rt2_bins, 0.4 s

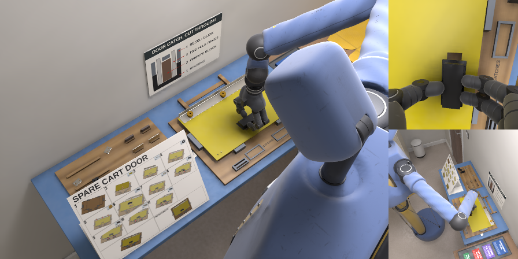R 468 -523 50, -1 2 -100, -97 25 2, 26, tips 0 -26 158, 15 22 159, -15 23 160. Base. Camera 16 407 1402, 36 -46 -81, -79 -62 1

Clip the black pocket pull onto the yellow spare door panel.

0 123 116 118 138 137 130 235 128 128 128 128 128 128 128 128 128 128 128 128
